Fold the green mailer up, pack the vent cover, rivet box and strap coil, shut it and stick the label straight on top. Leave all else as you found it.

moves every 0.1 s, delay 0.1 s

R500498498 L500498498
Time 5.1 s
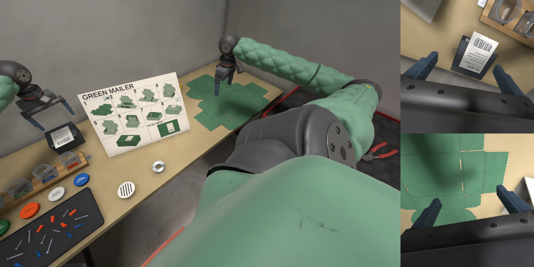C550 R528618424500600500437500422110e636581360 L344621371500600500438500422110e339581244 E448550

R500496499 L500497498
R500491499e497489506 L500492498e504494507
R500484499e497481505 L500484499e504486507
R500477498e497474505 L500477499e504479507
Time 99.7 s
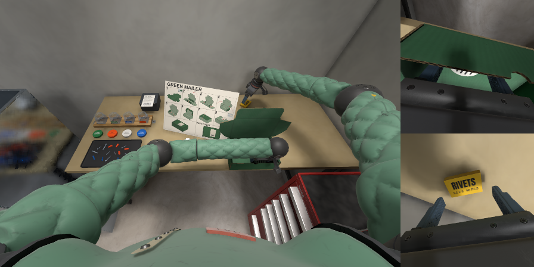C552 R580681469484598514434500425094e625582346 L578691353500597524400500500080e452637331 E498552

L497456499501500499490e500486512
L487444501e492481516
L472445503500500500500e480483516
L451462507e460490512
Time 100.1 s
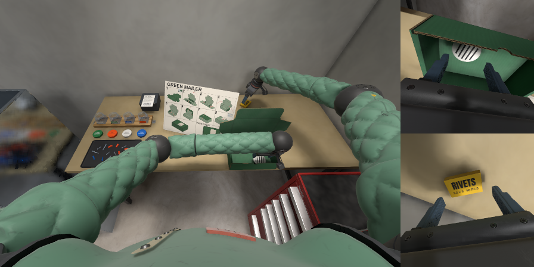C552 R580681468484598514434500425094e625582346 L575674354501597525400501500070e447631337 E498552

L435483510e442496506
L425494512e432497501
L424497512e430495497
L424498512e430493494
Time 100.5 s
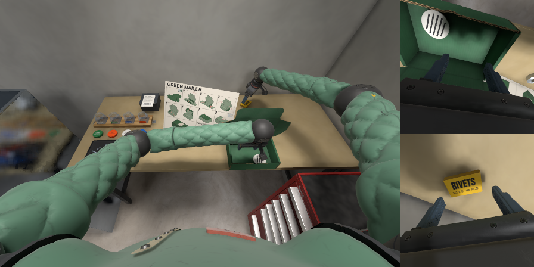C552 R580681468485598514434500425094e626582346 L548666358501597524400501500070e418629338 E498552

L427498511e432491491
L426498511e432489487
L426498512e433486484
L426498516e434483482
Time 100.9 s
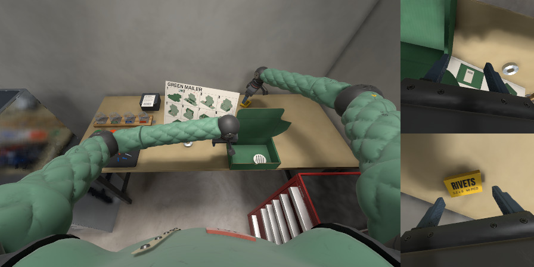C552 R581681468484598514434500425094e626582346 L517665364501597524400501500070e389624332 E498552

L427499521e439480481
L433501530e449479483
L440507537
L459529529
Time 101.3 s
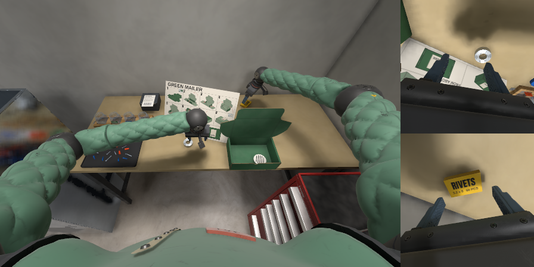C552 R581681469485598514434501425094e627582346 L488666375500597524400500500070e365616324 E498552

L475547519
L489537507
L497512501
hold
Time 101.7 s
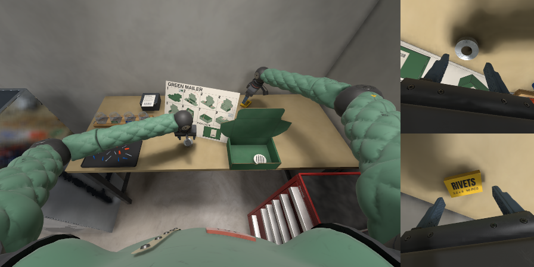C552 R582681468484598514434500425094e627582346 L479680383500597524400500500070e363619319 E498552

L500499498
hold
hold
L500499500
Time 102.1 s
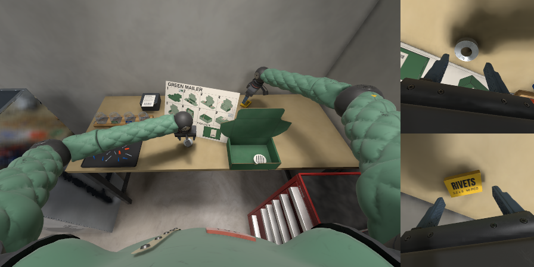C552 R581681468484598514434500425094e627582346 L479680383500597524400500500070e362619320 E498552

hold
L500499499
hold
hold
hold
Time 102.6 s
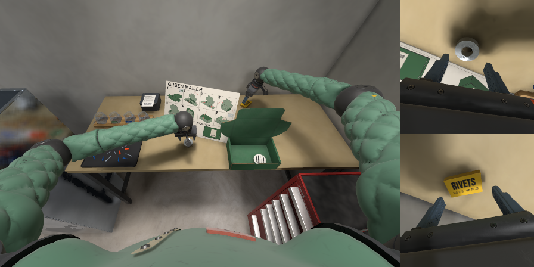C552 R581681468484598514434500425094e627582346 L479681383500597524400500500070e363619320 E498552

R501513500
R502528502
R501528501
R500516500
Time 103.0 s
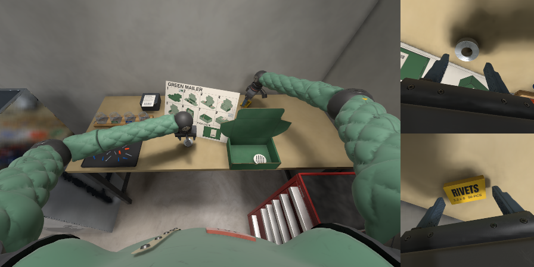C552 R582690469484598514434500425094e622588347 L479681383500597524400500500070e363619320 E498552

R500507499500501500500
R499500498
hold
R499497498500500500497
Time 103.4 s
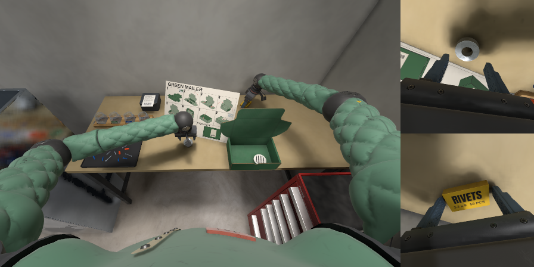C552 R583692469484598514433500425094e621589347 L479681383500597524400500500070e363619320 E498552

hold
hold
R499498499500500499497
hold
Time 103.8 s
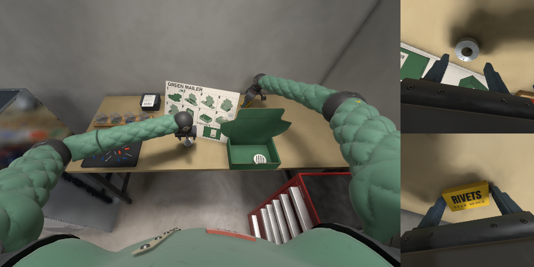C552 R582693469484598514433500425088e621590347 L479681383500597524400500500070e363619320 E498552

R499497499500500500497
hold
R500498498501500500497
hold
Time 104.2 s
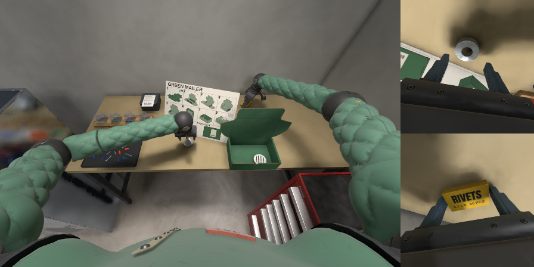C552 R582693469484598514433500425082e621590347 L479681383500597524400500500070e363619320 E498552

R499498498500500500497
R498497499
R499497499500500500497
hold
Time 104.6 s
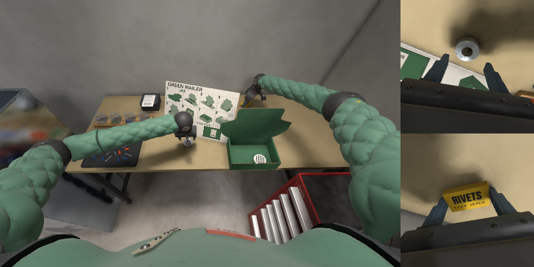C552 R582693469484598514433500425079e621590347 L479681383500597524400500500070e363619320 E498552

R499497498500500499497
hold
hold
R499497499500500500497
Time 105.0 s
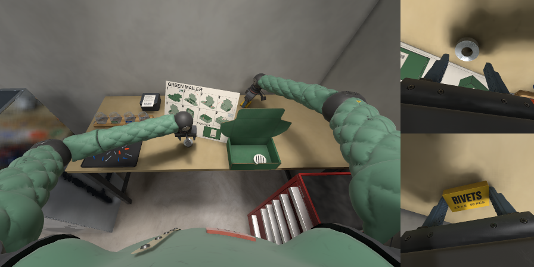C552 R582693469485598514433500425079e621589347 L479681383500597524400500500070e363619320 E498552

hold
hold
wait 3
R499496498
R498494497
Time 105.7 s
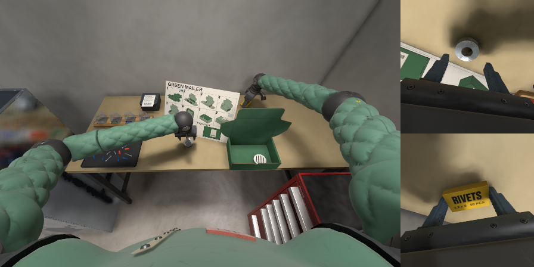C552 R582692469485598513433500425079e621589347 L479681383500597524400500500070e363619320 E498552

hold
hold
hold
R499482499e491495507
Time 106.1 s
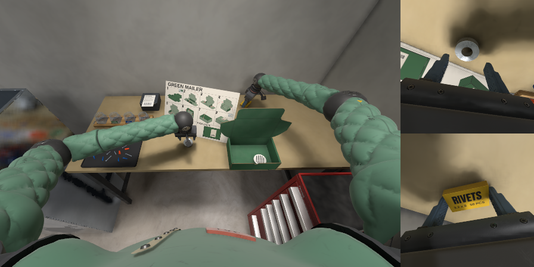C552 R582692469485598514433500425079e622589347 L479681383500597524400500500070e363619320 E498552

R499464499e500484504
R502444497e510476501
R507438490e517475497
R522449475500501500500e532478484
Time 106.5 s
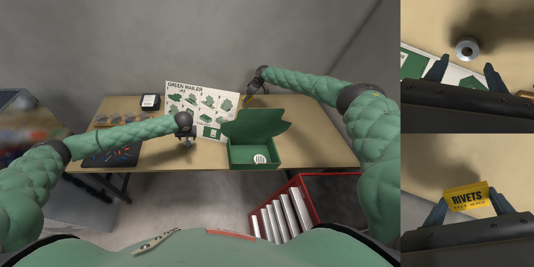C552 R583672467485598514433500425079e632577344 L479681382500597524400500500070e363619319 E498552

R537471459500503500500e543486471
R548487449500507501500e548492463
R548496448500509501500e543495461
R550500447499511500500e540496459
